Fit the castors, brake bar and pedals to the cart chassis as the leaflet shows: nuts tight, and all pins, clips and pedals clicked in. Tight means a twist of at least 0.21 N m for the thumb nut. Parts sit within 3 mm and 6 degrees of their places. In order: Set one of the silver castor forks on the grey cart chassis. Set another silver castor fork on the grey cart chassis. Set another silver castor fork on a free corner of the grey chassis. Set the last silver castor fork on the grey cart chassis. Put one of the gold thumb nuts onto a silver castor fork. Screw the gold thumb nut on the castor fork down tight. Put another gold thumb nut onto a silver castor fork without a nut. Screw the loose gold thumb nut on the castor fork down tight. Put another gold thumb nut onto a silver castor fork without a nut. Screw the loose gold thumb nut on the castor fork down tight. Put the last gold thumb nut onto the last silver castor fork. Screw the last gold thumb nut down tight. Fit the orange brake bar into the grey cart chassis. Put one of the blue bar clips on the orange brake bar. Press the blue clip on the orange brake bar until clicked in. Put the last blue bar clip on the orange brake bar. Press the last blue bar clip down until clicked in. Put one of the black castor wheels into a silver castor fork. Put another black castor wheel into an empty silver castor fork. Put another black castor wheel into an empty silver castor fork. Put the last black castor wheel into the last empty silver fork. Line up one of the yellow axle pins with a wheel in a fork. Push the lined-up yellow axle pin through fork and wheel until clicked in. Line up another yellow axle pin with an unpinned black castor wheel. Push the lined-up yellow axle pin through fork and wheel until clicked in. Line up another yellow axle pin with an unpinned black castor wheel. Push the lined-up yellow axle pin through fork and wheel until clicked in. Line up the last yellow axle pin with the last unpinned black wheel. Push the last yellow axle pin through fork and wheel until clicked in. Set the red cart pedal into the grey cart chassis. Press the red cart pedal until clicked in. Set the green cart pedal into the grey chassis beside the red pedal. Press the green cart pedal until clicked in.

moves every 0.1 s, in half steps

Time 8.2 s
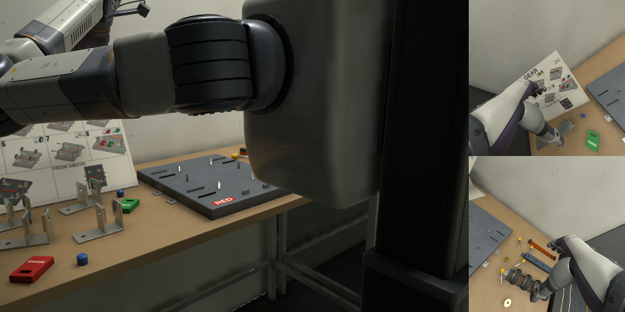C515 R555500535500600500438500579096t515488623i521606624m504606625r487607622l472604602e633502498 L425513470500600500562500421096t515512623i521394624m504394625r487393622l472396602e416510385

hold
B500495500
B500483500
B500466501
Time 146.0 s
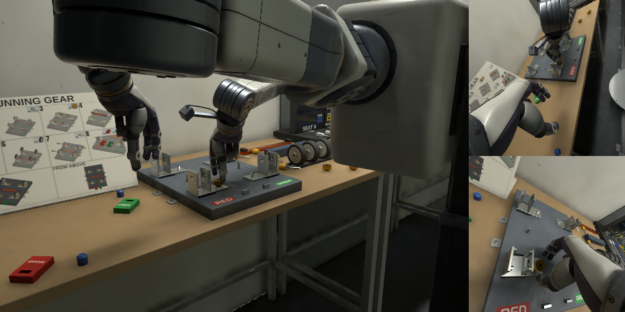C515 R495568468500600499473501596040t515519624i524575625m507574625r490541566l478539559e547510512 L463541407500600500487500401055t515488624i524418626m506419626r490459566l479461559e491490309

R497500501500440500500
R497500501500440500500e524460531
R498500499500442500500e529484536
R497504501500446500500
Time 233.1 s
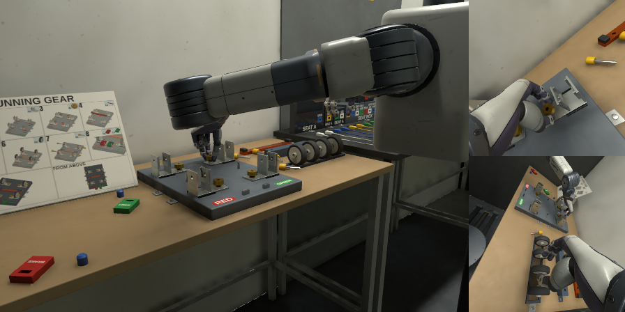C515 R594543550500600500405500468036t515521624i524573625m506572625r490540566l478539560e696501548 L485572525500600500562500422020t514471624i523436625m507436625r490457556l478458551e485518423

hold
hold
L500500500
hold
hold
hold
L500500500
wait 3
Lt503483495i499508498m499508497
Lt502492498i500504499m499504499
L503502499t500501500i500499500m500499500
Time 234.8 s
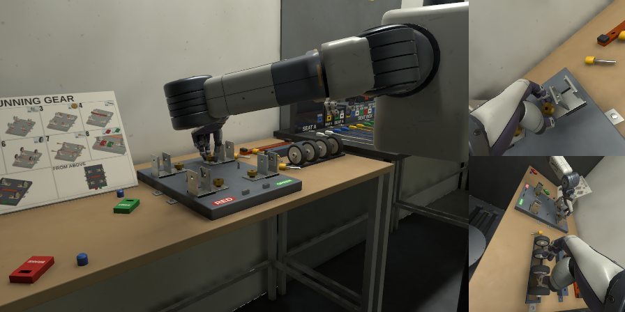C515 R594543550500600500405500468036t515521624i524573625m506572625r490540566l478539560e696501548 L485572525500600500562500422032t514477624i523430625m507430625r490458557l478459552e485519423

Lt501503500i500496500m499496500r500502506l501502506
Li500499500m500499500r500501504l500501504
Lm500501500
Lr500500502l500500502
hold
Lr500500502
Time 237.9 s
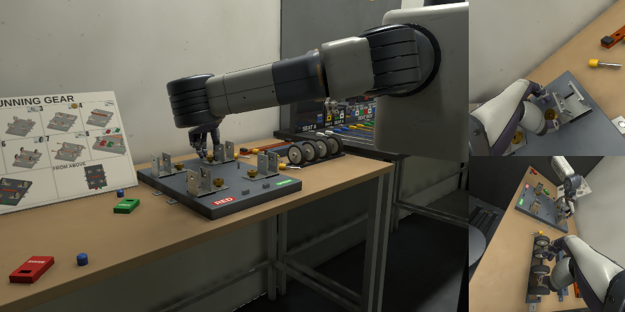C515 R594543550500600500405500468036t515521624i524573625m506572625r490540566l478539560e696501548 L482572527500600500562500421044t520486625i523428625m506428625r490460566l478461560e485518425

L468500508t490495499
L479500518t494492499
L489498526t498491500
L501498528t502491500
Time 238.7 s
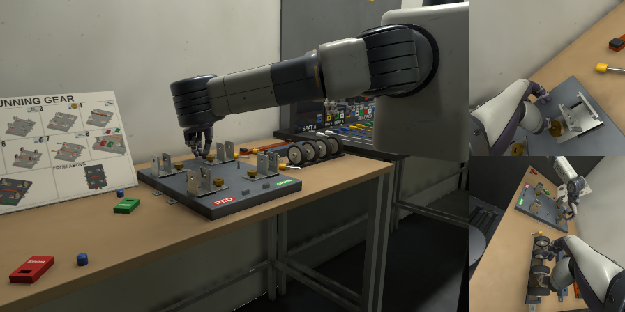C515 R594543550500600500405500468036t515521624i524573625m506572625r490540566l478539560e696501548 L479572533500600500562500421028t507470622i523428625m506428625r490460566l478461560e487518430

L532502495t512506502
L524506481t509511503
L512506473t505513503
L500506470t500513502
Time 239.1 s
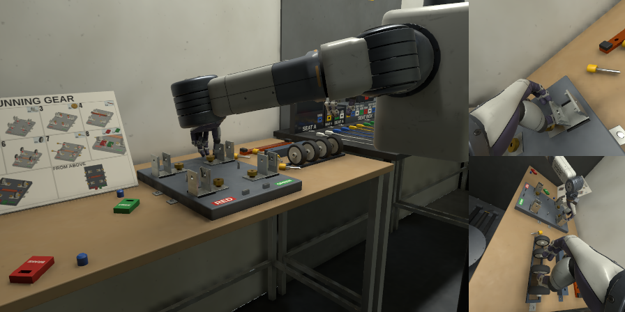C515 R594543550500600500405500468036t515521624i524573625m506572625r490540566l478539560e696501548 L484572531500600500562500421030t523473624i523428625m506428625r490460566l478461560e487519429

L489504474t497511501
L481500481t494507500
L475500487t492504500e494492486
L472500497t491499500e496488498
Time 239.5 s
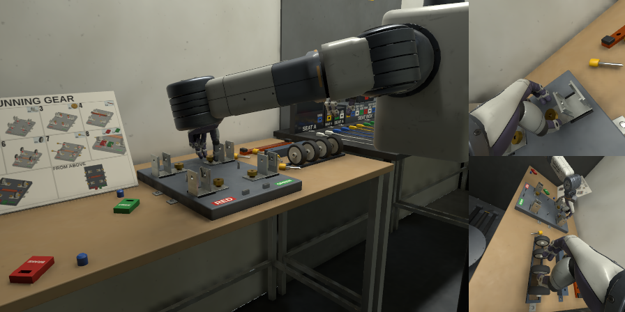C515 R594543550500600500405500468036t515521624i524573625m506572625r490540566l478539560e696501548 L482572528500600500562500421045t522487625i523428625m506428625r490460566l478461560e485519425

L471502507t491495500e500492504
L477500517t492491499
L487500525t495487499
L498500529t500485499
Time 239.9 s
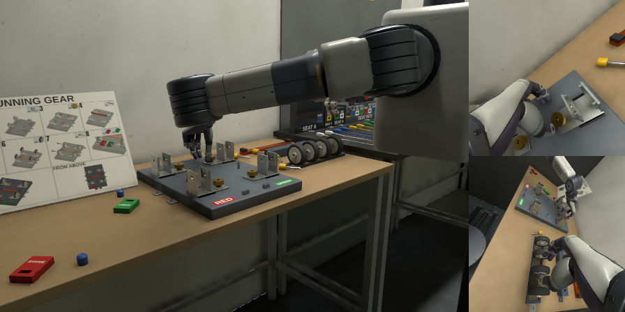C515 R594543549500600500405500468036t515521624i524573625m506572625r490540566l478539560e696501548 L478572529500600500562500421045t508488624i523428625m506428625r490460566l478461560e486518427

L510500528t504486499
L520498522t508488499
L528500515t511493500
L531500505t512499501
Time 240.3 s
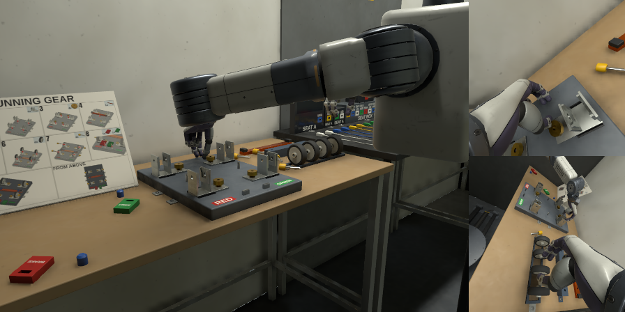C515 R594543550500600500405500468036t515521624i524573625m506572625r490540566l478539560e696501548 L479572533500600500562500421026t509469622i523428625m506428625r490460566l478461560e487518430

L532502492t510505502
L528504465t508510502
L521506443t504512502
L511506449t499515503
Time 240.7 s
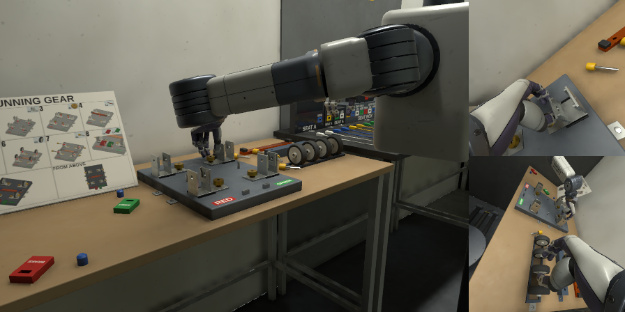C515 R594543550500600500405500468036t515521624i524573625m506572625r490540566l478539560e696501548 L485572529500600500562500421028t524470623i523428625m506428625r490460566l478461560e486519426

L501504473t494513502
Lt494505501
Lt495500500
Lt497497499
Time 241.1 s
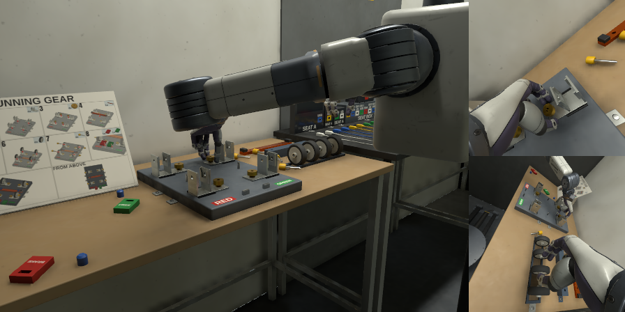C515 R594543550500600500405500468036t515521624i524573625m506572625r490540566l478539560e696501548 L485573525500600500562500421039t517481625i523428625m506428625r490460566l478461560e485519424

hold
hold
L491500509t499500500
L481500519
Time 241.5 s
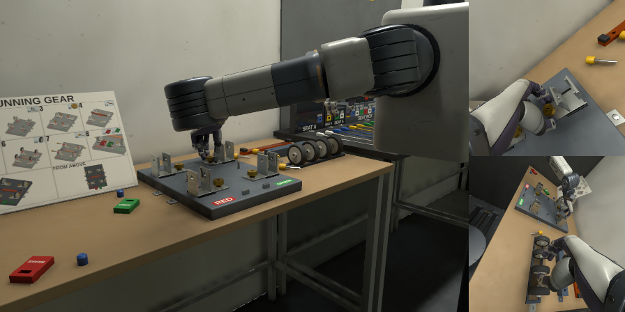C515 R594543550500600500405500468036t515521624i524573625m506572625r490540566l478539560e696501548 L484573526500600500562500421036t515479624i523428625m506428625r490460566l478461560e485519424

L475500516
L472498506500500500500t500497500
L471500503t499492499
L470502509t499489499
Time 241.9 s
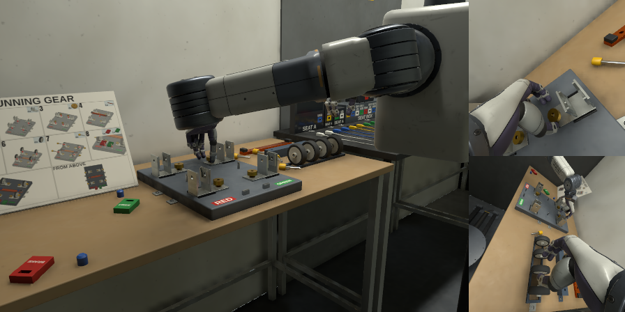C515 R594543549500600500405500468036t515521624i524573625m506572625r490540566l478539560e696501548 L480572527500600500562499421046t515488625i523428625m506428625r490460566l478461560e485519425

L480502521t500486499e504492518
L489500528t503485499
L503498529t505487499
L515498528t507490499
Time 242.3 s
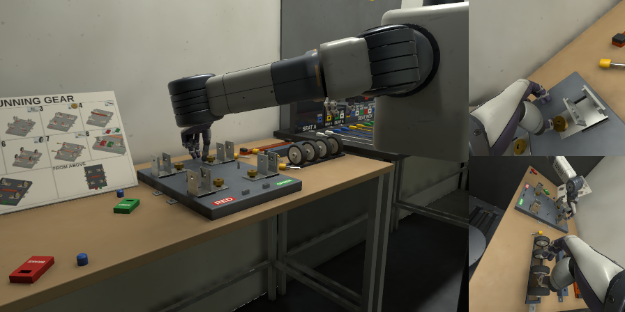C515 R594543550500600500405500468036t515521624i524573625m506572625r490540566l478539560e696501548 L477573531500600500562500421032t510475624i523428625m506428625r490460566l478461560e486518428

L523500521t507496500
L527502512t507501501
L528502499t504504501
L524502488t503507501
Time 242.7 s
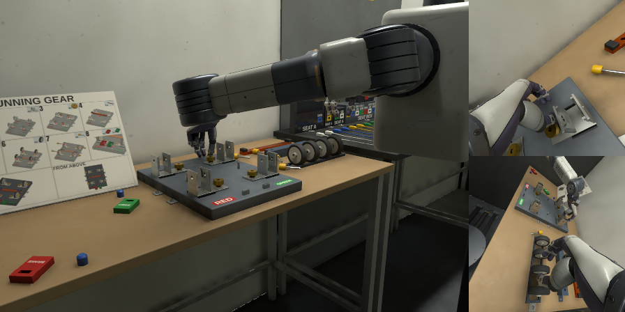C515 R594543550500600500405500468036t515521624i524573625m506572625r490540566l478539560e696501548 L482572534500600500562500421026t518469623i523428625m506428625r490460566l478461560e487518431

L515502481t500509501
L507502474t498510501
L497502471t495511502
L487502473t493511501
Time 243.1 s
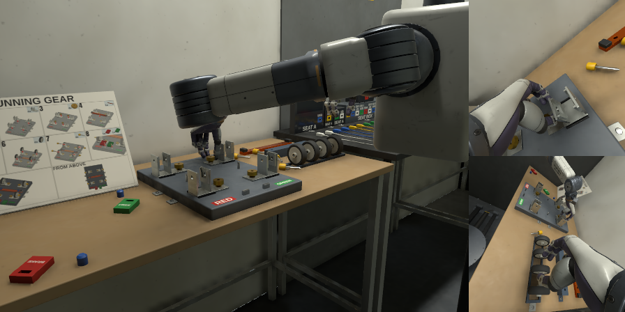C515 R594543550500600500405500468036t515521624i524573625m506572625r490540566l478539560e696501548 L484573530500600500562500421033t522475624i523428625m506428625r490460566l478461560e486519428

L476502481t491508501
L468502488t489504500
L467500498t489498499
L470500509t491493499
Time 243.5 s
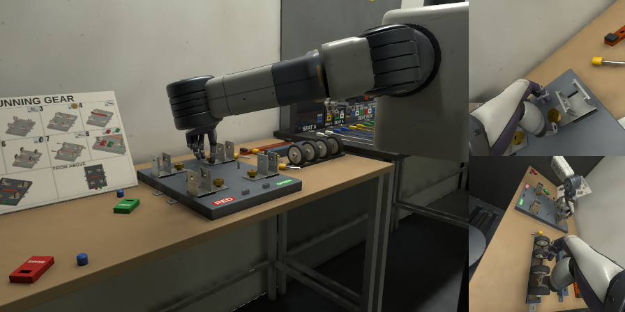C515 R594543549500600500405500468036t515521624i524573625m506572625r490540566l478539560e696501548 L480573527500600500562500422047t514489625i523428625m506428625r490460566l478461560e485519425

L480500521t496490499
L491500525t500491500
L502498526t504492500
L514498525t506492500e507494524
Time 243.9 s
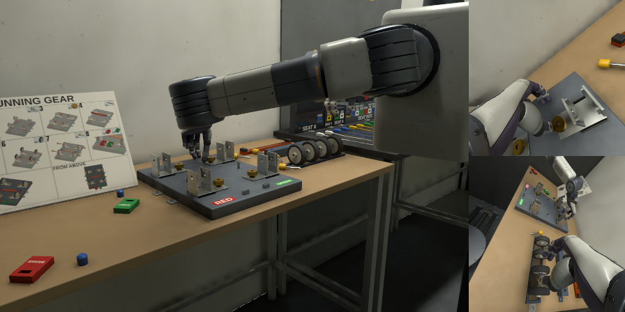C515 R594543550500600500405500468036t515521624i524573625m506572625r490540566l478539560e696501548 L477573531500600500562500421038t506481624i523428625m506428625r490460566l478461560e486519429

L522500518t509494500
L530500511t511497500
L531502501t511502501
L531502489t510508502
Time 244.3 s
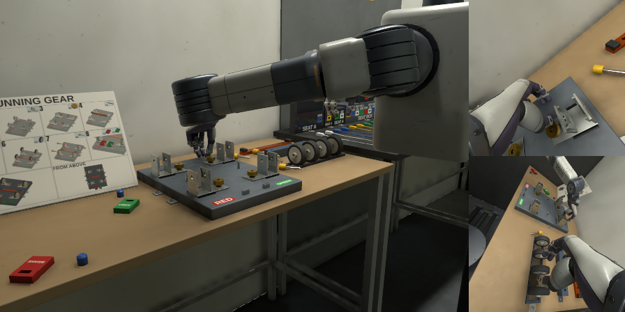C515 R594543550500600500405500468036t515521624i524573625m506572625r490540566l478539560e696501548 L481572534500600500562500421026t514468622i523428625m506428625r490460566l478461560e487518431

L518504478t506511502
L508504472t502512502
L497506471t498512502
L488502471t495511502
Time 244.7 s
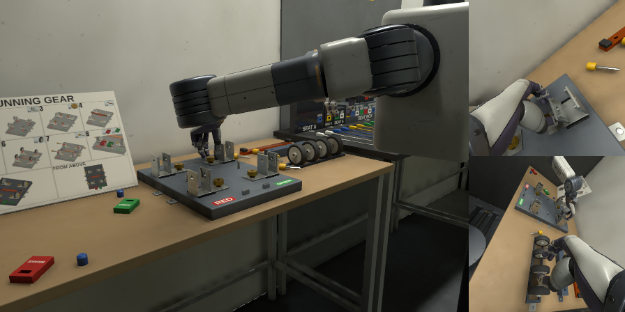C515 R594543550500600500405500468036t515521624i524573625m506572625r490540566l478539560e696501548 L484573530500600500562500421034t524477624i523428625m506428625r490460566l478461560e486519428

L486494475t493508501
L489484478t491504500
L493478487t491499499
L498478495500498500500t494497499
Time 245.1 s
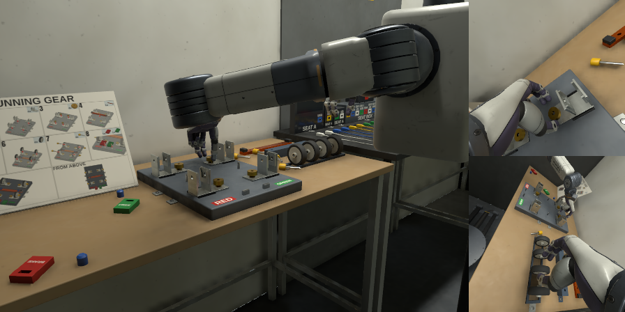C515 R594543550500600500405500468036t515521624i524573625m506572625r490540566l478539560e696501548 L482570526500600500562500422042t515485625i523428625m506428625r490460566l478461560e485518424

L504486497500476500500t499495499
L508494498500454500500t501495500e507492529
L513500498500440500500
L513502498498438499500
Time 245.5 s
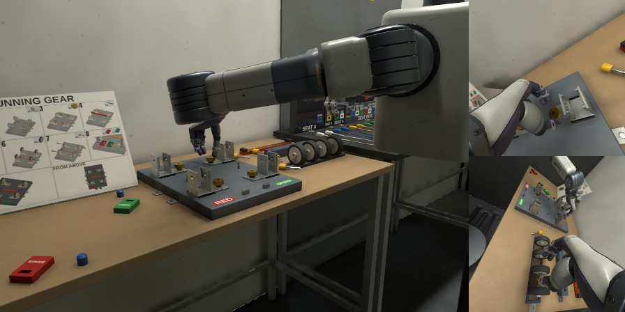C515 R594543550500600500405500468036t515521624i524573625m506572625r490540566l478539560e696501548 L483568526500600500579500439037t514480624i523428625m506428625r490460566l478461560e486517428

L511510497498444499500
L508518498500454500500
L504522497499472502500
L503522499
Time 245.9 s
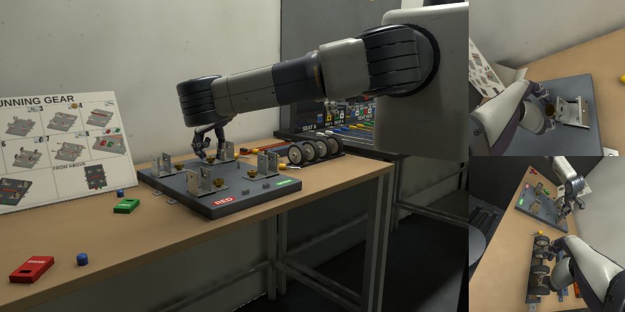C515 R594543550500600500405500468036t515521624i524573625m506572625r490540566l478539560e696501548 L485571525500600500594500467037t514479624i523428625m506428625r490460566l478461560e489520435

L500514500
hold
hold
hold
L499502502t501495500i500504500m500504500
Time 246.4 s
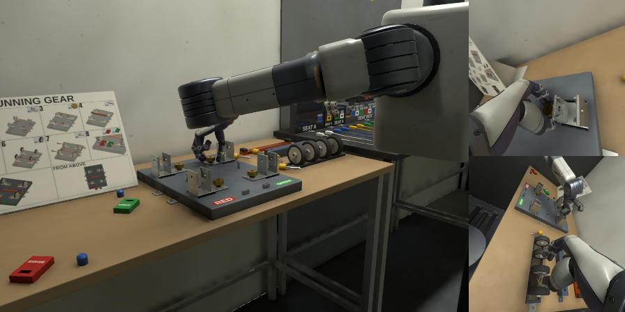C515 R594543550500600500405500468036t515521624i524573625m506572625r490540566l478539560e696501548 L485573525500600500595500468036t514479624i523428625m506428625r490460566l478461560e490520435

L501502503
Lt500495500i500504500m500504500
Lt500495500i500504500m500504500
Lt500496500i500504500m500504500
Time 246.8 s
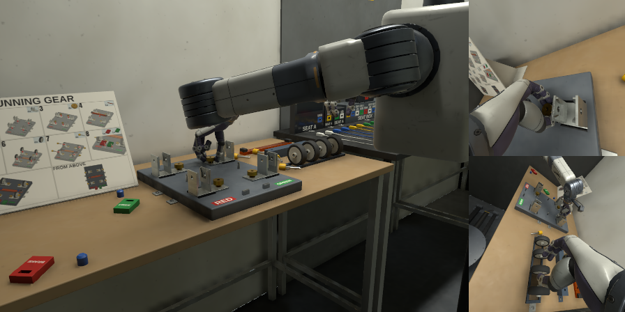C515 R594543550500600500405500468036t515521624i524573625m506572625r490540566l478539560e696501548 L485573526500600500595500467025t515473625i523433625m506433625r490460566l478461560e490520436

Lt500495500i500504500m500504500
Lt500501500i500504500m500499500
Li500504500m500499500
Lt500492498i500502499m500503499
L500500500500502500500t502480494i499507498m499510497r500500498l501499498
L500500500500512500500t502478493i499508497m499510496r500500497
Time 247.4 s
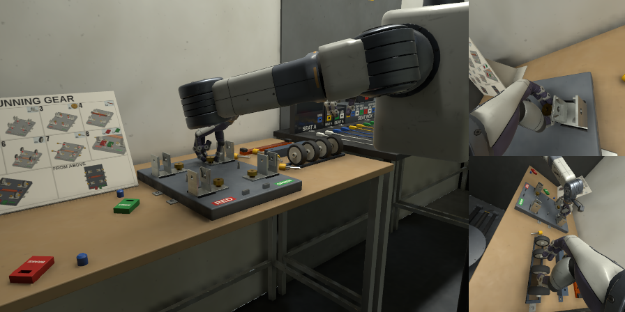C515 R594543550500600500405500468036t515521624i524573625m506572625r490540566l478539560e696501548 L485573526500600500594500467021t515471624i524436625m506434625r490460566l479461559e490520436

L498500499500522500500t502477493i498510497m499511496l501500497
L498500499500530500500t502476492i498511497m500512496r500500497l501500497
L498500499501532498500t502473490i498512496m500513495r500500497
L498500499501534498500t501470488i498513495m500514494r500500497l500500498e487490473
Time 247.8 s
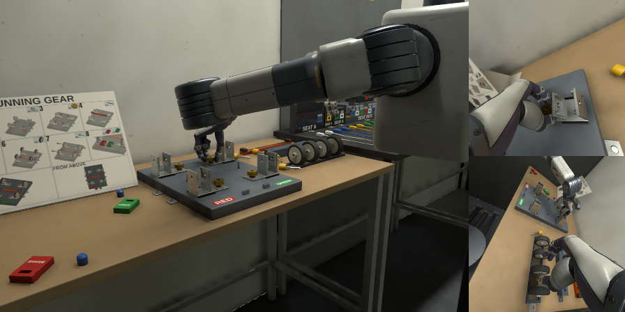C515 R594543550500600500405500468036t515521624i524573625m506572625r490540566l478539560e696501548 L485573525500600500587500451019t517470624i523437625m506436625r490460562l479461556e488520432

L497500501500534500500t501467486i498515494m500515493r500500497l500500498
L497500501500532500500l500500498
L497498501502532501500t500467486i498514495r500499497l500499498
L497498501502532501500i498513495l500499498
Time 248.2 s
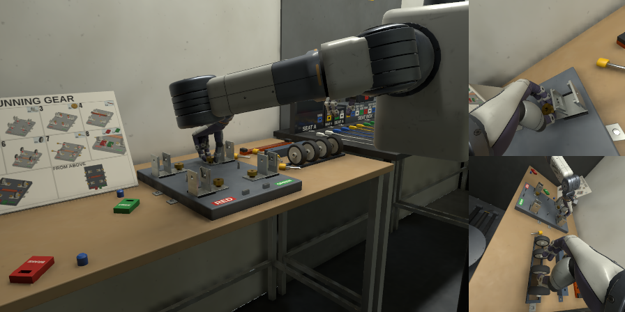C515 R594543550500600500405500468036t515521624i524573625m506572625r490540566l478539560e696501548 L485573525500600500575499434018t517470624i524438624m506436625r490460559l479460553e486519427

L497500501500532500500
L497500501500532500500r499499498l500499499
L497498501500532500500
L497498501502532501500
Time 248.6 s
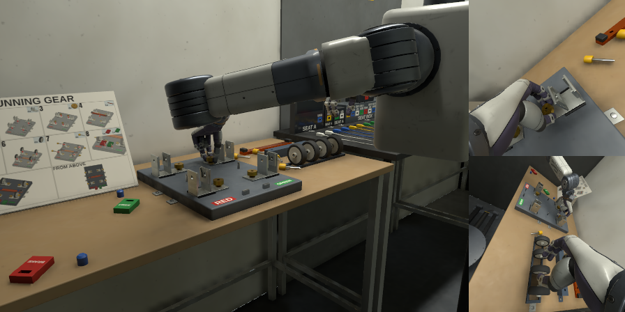C515 R594543550500600500405500468036t515521624i524573625m506572625r490540566l478539560e696501548 L485573525500600499559499419018t517470624i524439624m506436625r490458556l478459552e485519423

L497498501503532499500t500468486r500498499l500499499
L497498501501534498500
L496500503500534500500e495490488
L496498503500532500500
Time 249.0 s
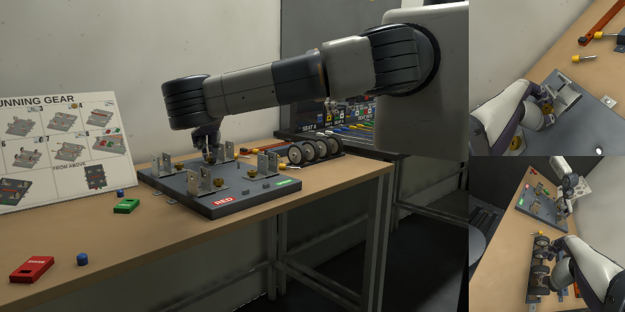C515 R594543550500600500405500468036t515521624i524573625m506572625r490540566l478539560e696501548 L485573525501600499539499408018t517470624i524439624m506436625r490457556l478458551e484518421

L496498503502530501500
L496498503502520501500
L496498503502510501500t498467486
hold
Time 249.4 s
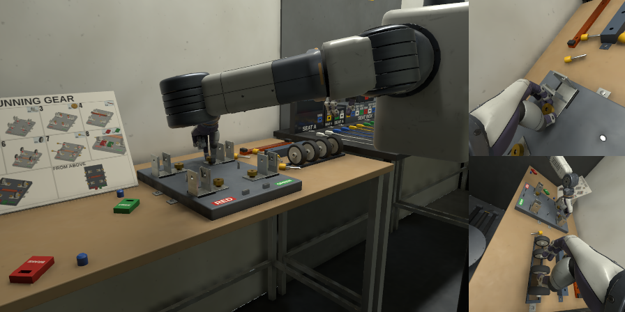C515 R594543550500600500405500468036t515521624i524573625m506572625r490540566l478539560e696501548 L485573525500600500527500404018t518470624i524438624m506436625r490457556l478458551e483517419

hold
L499500502500500500500t496468486
hold
hold
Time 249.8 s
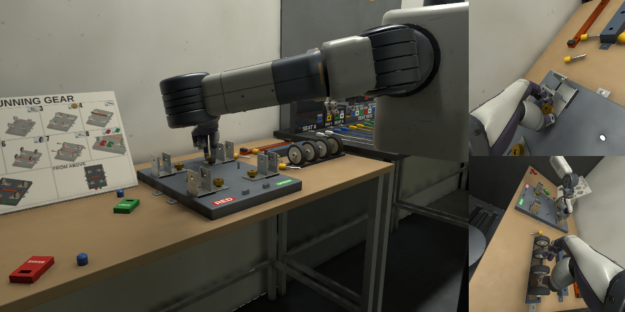C515 R594543550500600500405500468036t515521624i524573625m506572625r490540566l478539560e696501548 L485573525500600500527500404018t517470624i524438624m506436625r490457556l478458551e483517419

L499500502
L500500500500500500500
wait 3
Lt497470487i498512496
L497500501t497485495i499506498m500507497
L496498503500502500500t500501500i500499500m500500501
